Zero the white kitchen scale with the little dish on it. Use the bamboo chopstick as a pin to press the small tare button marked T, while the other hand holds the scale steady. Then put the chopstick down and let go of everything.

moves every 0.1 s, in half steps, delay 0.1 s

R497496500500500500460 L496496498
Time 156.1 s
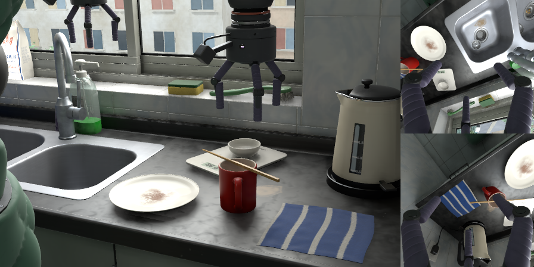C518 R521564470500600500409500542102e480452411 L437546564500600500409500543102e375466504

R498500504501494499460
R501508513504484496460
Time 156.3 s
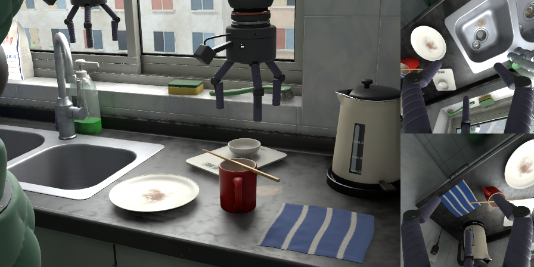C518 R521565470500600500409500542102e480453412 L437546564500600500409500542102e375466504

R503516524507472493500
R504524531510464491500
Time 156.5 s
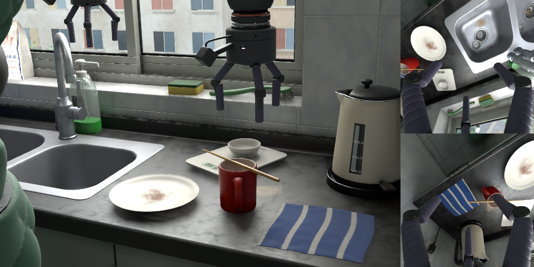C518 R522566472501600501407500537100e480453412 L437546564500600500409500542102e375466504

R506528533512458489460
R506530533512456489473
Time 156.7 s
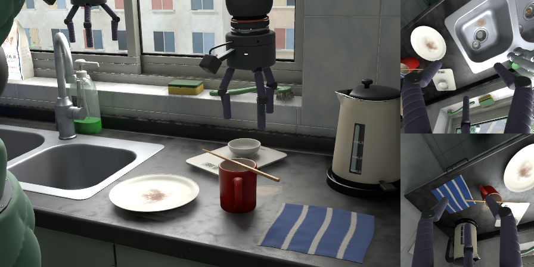C518 R522568475503600505404502526068e481454413 L437546564500600500409500542102e375466504

R507530531513456491500
R509532530513456491500
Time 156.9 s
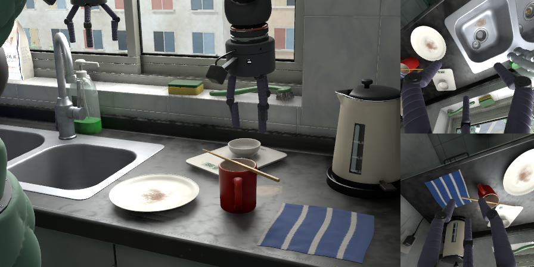C518 R523571478506599509401504513051e482455415 L437546564500600500409500542102e375466504

R509534527513456491500
R507534526513456488500
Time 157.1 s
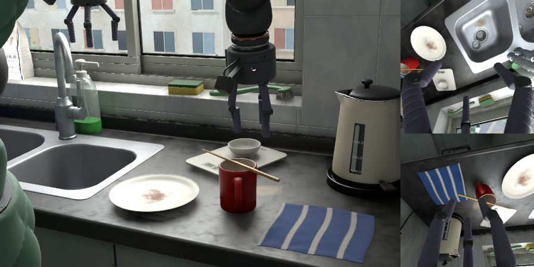C518 R524574481507599513400507499051e484456416 L437546564500600500409500543102e375466504

R508534523513456488500
R506536521512454489500
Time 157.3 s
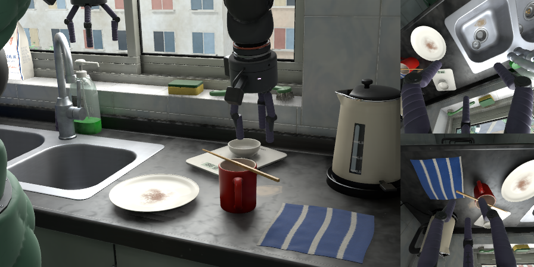C518 R525578483508598518401510486051e485458417 L437546564500600500409500543102e375466504

R506538519512454489500
R508538517513456491500
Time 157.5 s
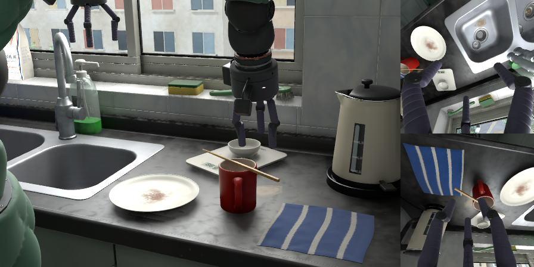C518 R526581485508597523405514473051e487460418 L437546564500600500409500542102e375466504

R505538514513458491500
R507536513512460489500
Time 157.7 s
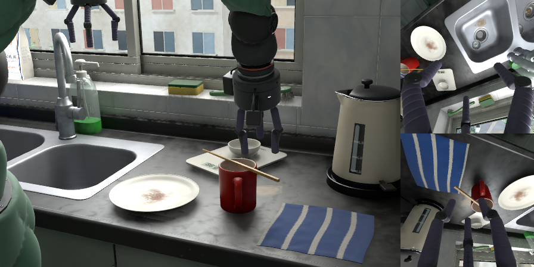C518 R527586487507596529411519458051e490463420 L437546564500600500409500542102e375466504

R505532509510464491500
R504526507509470492500
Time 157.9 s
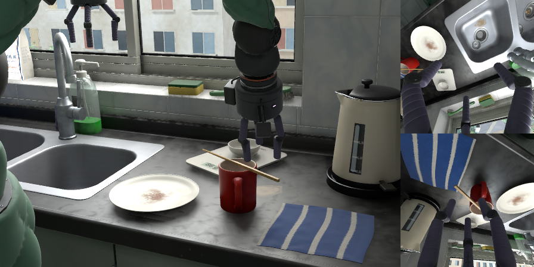C518 R527589488506595531416522451051e491464420 L437546564500600500409500542102e375466504

R503516503506480495500
hold
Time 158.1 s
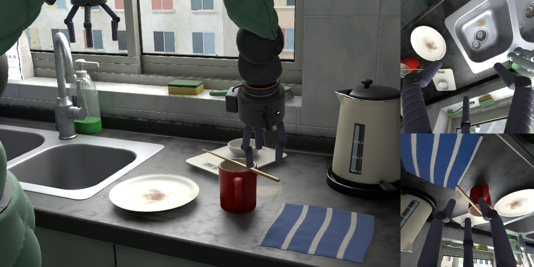C518 R528592489505594535422525443051e494467421 L437546564500600500409500542102e375466504

R497498500501496499500
hold
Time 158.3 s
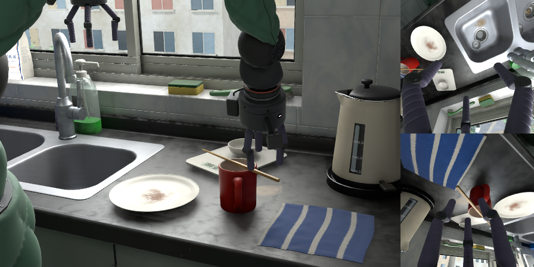C518 R528592489505593535423526442051e494467421 L437546564500600500409500542102e375466504

hold
R499500499
R501516501 L499498499
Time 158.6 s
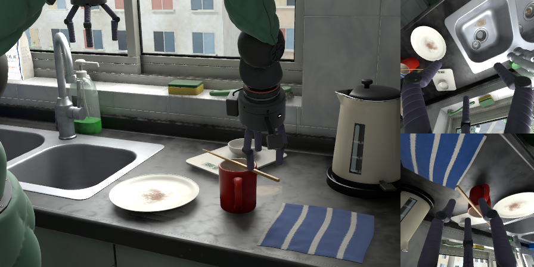C518 R528592489505593535423526442051e494467421 L437546564500600500409500542102e375466504

R506534503
R507544505
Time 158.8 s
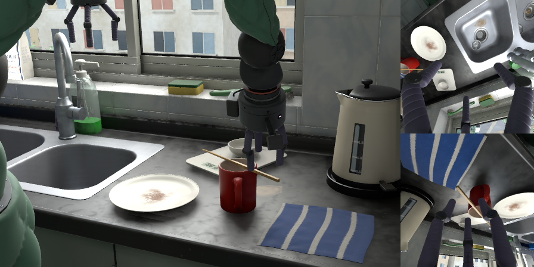C518 R528593489505593535423526442051e494467421 L437546564500600500409500542102e375466504

R508540503500500500480
R506528503
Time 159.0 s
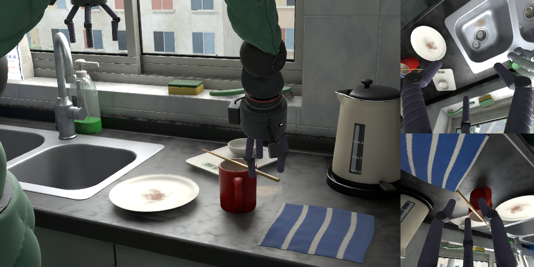C518 R529597489505593535423526442051e497471423 L437546564500600500409500542102e376466504

R503518500
R500508500
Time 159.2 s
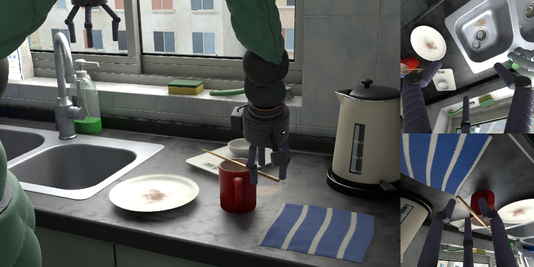C518 R530601490505594535423526442051e498473424 L437546564500600500409500543102e376466504

hold
hold
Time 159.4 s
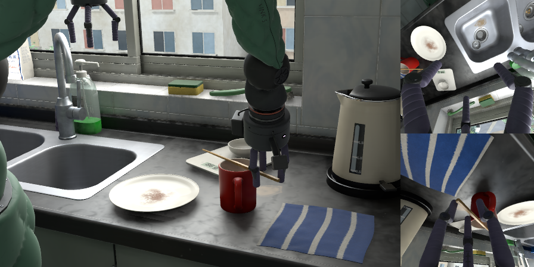C518 R530602490505593535423526442031e499474425 L437546564500600500409500542102e375466504

R497496500500500500469
hold
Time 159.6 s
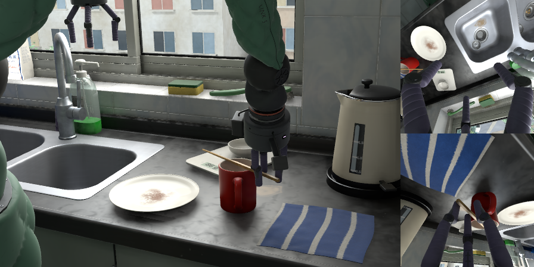C518 R530602490505593535423526442029e499474425 L437546564500600500409500542102e375466504

hold
hold
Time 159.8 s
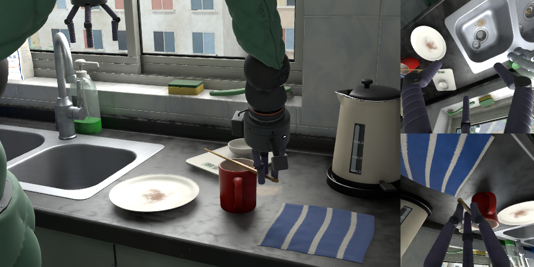C518 R530602490505594535423526442012e499474425 L437546564500600500409500542102e375466504

hold
hold
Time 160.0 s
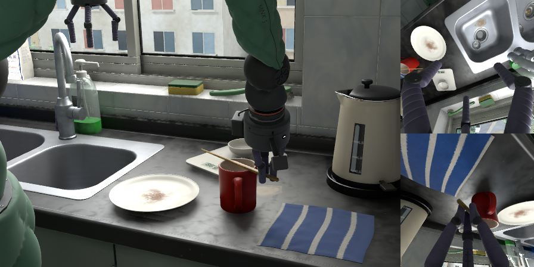C518 R530602490505594535423526442011e499474425 L437546564500600500409500542102e375466504

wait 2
R496494498
R494492497
hold
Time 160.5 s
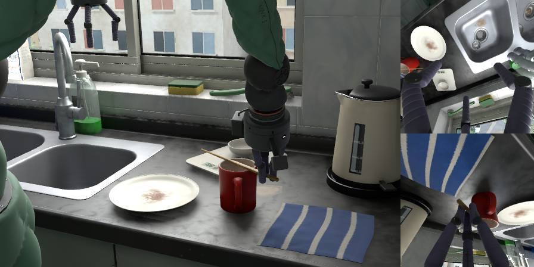C518 R530602490505594535423526442010e499474425 L437546564500600500409500542102e375466504

hold
R499496499
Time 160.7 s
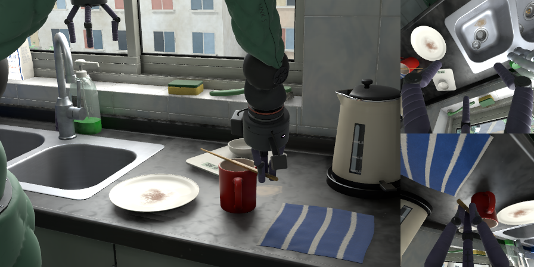C518 R530602490505594535423526442010e498474424 L437546564500600500409500542102e375466504

hold
R500494500
R503472503499498496500
R507442507498496491500 L497498500500500500460
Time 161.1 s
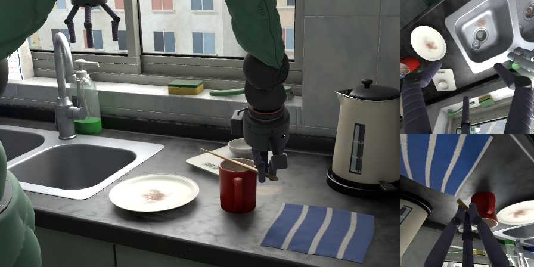C518 R530601490505594535423526442010e498473424 L437546564500600500409500542102e375466504

R514416515494492481500 L513512499497494497460
R519404523488486473500 L537534499493484493460
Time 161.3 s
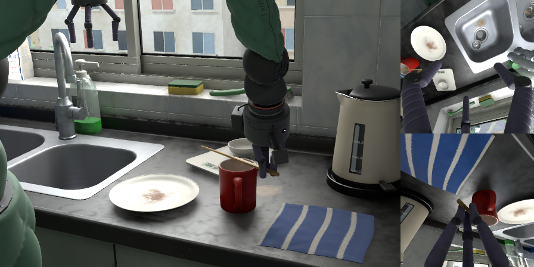C518 R531596491507594534425528441010e495469423 L437546564500600500409500542102e376467504

R523402533484482465500 L562558500491474487500
R522406539482480462500 L579572500488468484460
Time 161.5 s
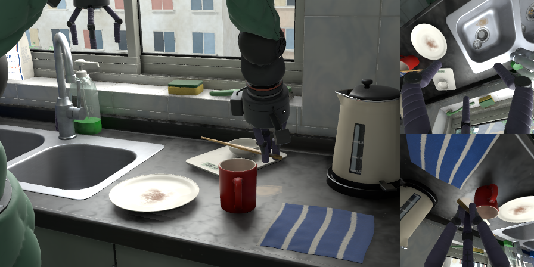C518 R533588493514594531430532436010e491465423 L441550564502600497407503537096e379471506

R520412542482480462500 L585578501485464481460
R518414546483480461500 L585578501485462481460
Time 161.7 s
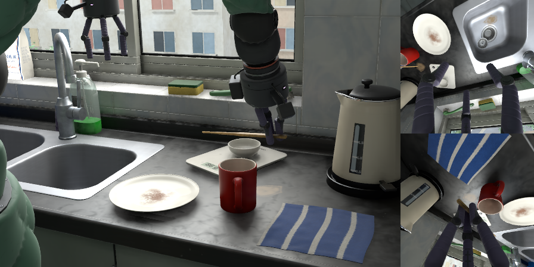C518 R535582495520594528436534431010e489464424 L447555564506600495405507530070e382474507

R512420549483480461500 L582576501485462481460
R508426550483480461500 L578574502485462481466
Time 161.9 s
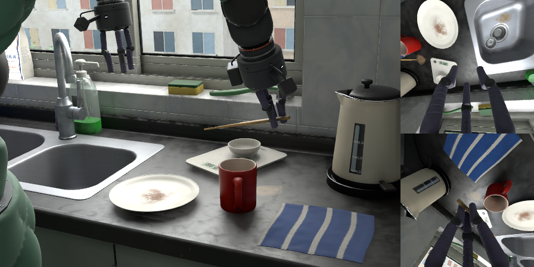C518 R537573501532592524447538424010e484461426 L456564564513599490402514516025e388484511

R502432552483480461500 L574574500484460480500
R501438554485480460500 L569572501485460478500
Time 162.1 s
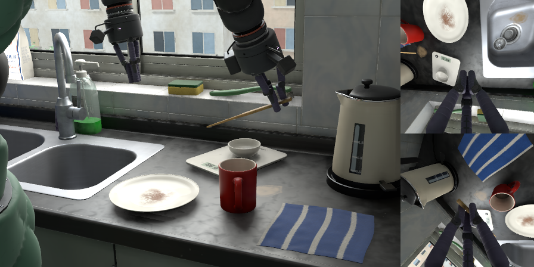C518 R538568504538590522454539420010e483461427 L462569564518598488402519507002e390487512

R494444555485480460500 L565568500485460478500
R489450556485480460500 L561564501485462481500
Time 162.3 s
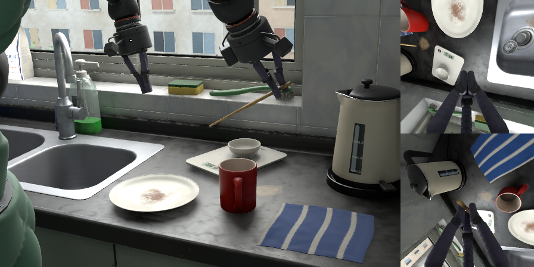C518 R538563509548586520464540416010e481460429 L468576564525596486403524494002e393494513

R485456557483480461500 L557562502485462481500
R481464559483480461500 L554560502485460481500
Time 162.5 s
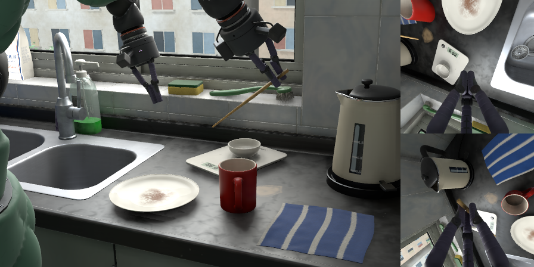C518 R537557515559579519476539411010e478461434 L476584564533593484407530478002e396502515

R475472558483480461500 L548558502485460478500
R471476557483480461500 L544556500485460478500
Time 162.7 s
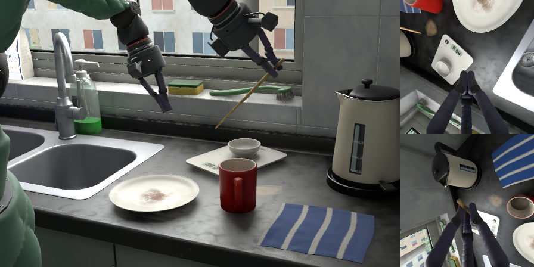C518 R536555520566573519486536408010e476463439 L481589564540590484412533466002e397507515

R467484555483480461500 L537552502485460481500
R462492554485480463500 L535550503485460481500
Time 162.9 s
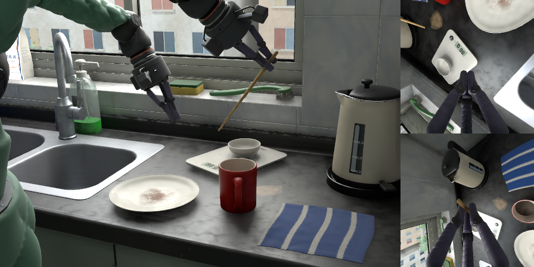C518 R534553524571567519494533406010e475463441 L484594564546588485417536457002e397508516

R457502553485480463500 L531548501485462481500
R453508552485480460500 L528548501485462481500
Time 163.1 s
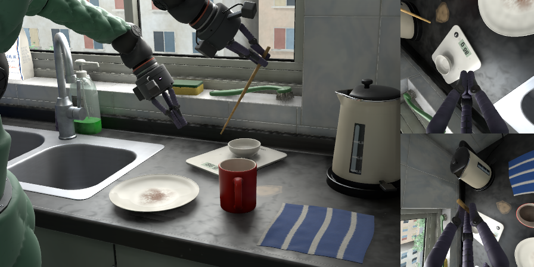C518 R531553529577560520503528404010e473466445 L487598565552584487425538446002e398512516

R449516547485478460500 L521544502485460481500
R446526544483478461500 L517542501485460481500
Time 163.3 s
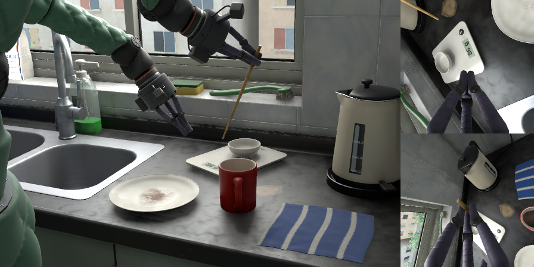C518 R528553534583552522512523403010e471469450 L490603565558581489434539436002e398515516

R445532540485480463500 L513536502485462481500
R443540536486482464500 L508532500487464482500
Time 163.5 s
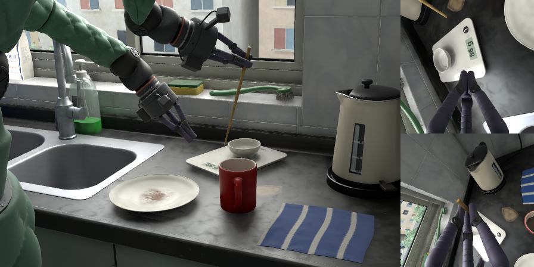C518 R523556538587543525521516403010e469473455 L492607565563577493444539426002e397517517

R448540529488484470500 L503528500489470485500
R457534521491486476500 L500520500492476488500
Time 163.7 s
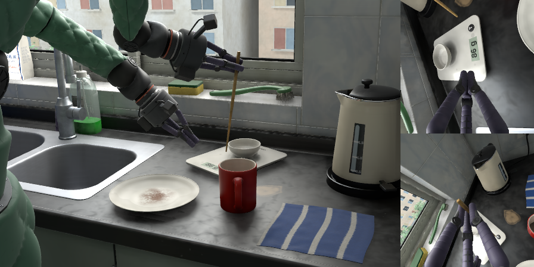C518 R518559542589535528527508404010e466478460 L493610565568573496455538419002e397519517

R473520509494492484500 L499510499493486493500
R486508502
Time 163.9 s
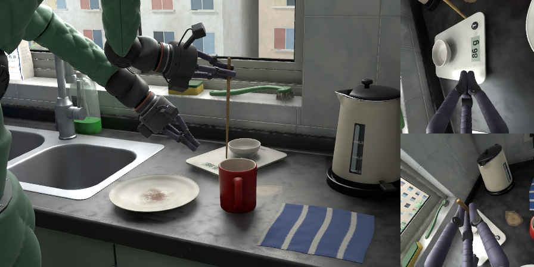C518 R514563544591528531532503405010e465482464 L494613566571570500463537415002e396520517

L499498499499498499500
hold
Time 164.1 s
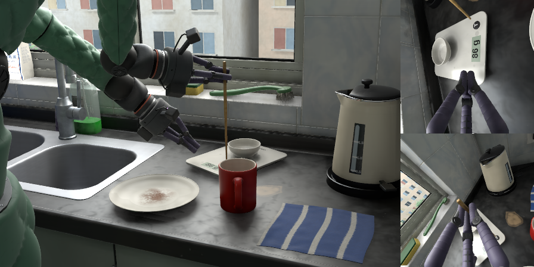C518 R513564545591525532533500406010e464484466 L494614566572569501466536413002e396520517

hold
L497496497
hold
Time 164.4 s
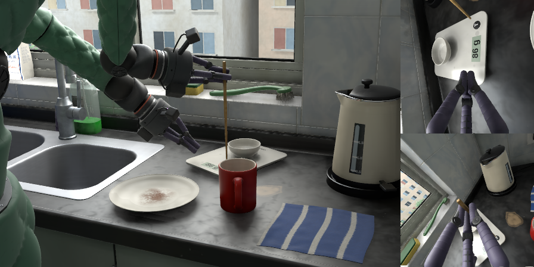C518 R513564545591526532533500406010e464484466 L494614566572569501467536413002e396520517

R499498499 L497502497
R499504499 L500516497
R499508499 L501528499
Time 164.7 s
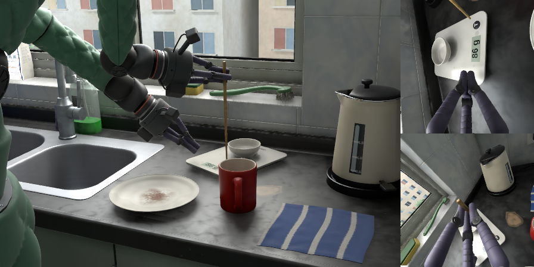C518 R513564545591526532533500406010e464484466 L494614566572569501467536413002e396520517

R499512499 L500532497
R501514499 L499524499
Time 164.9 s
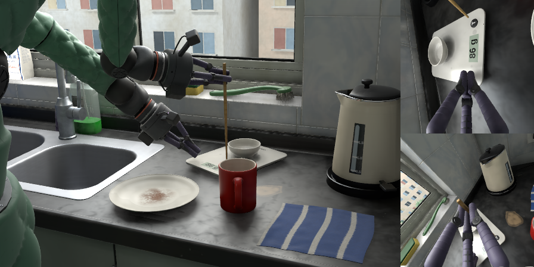C518 R513566545591526532533500406010e464485466 L494617565572569501466536413002e397523517

R500518497
R499522499
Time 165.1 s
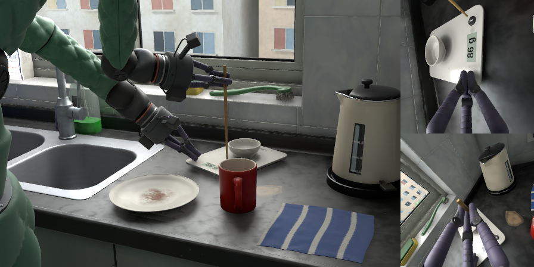C518 R513567545591526532533500406010e464486467 L494619566572569501466536413002e397525517

R499524499
R499520499
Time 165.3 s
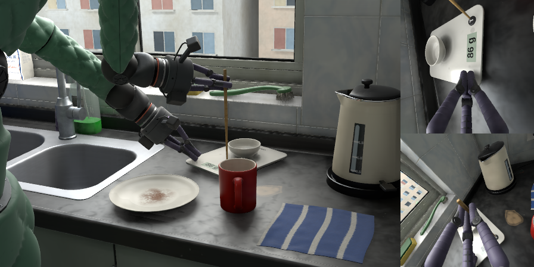C518 R513569545591526532533500406010e464487467 L494619566572569501466536413002e397526517

R499510499
R499496499
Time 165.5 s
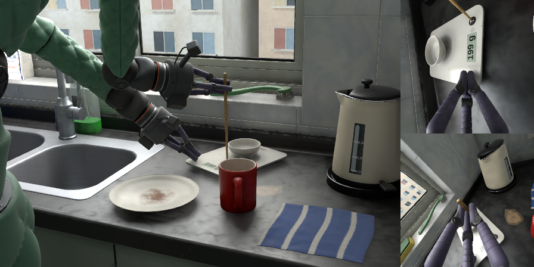C518 R513571545591525532533500406010e465489468 L494619566572569501467536413002e397526517

R499480499 L499504499501500501500
R499462499
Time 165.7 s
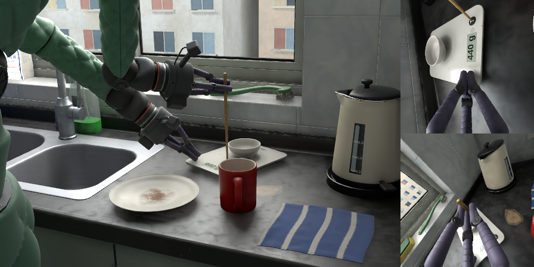C518 R513571545591525532533500406010e465489468 L494619566572569501467536413002e397526517

R499444499
R499438499
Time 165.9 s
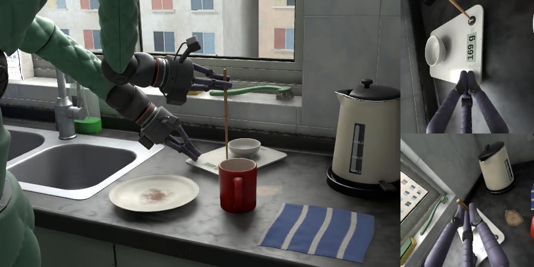C518 R513567545591525532533500406010e464487467 L494619566572569501466536413002e397526517

R500440500
R500452500
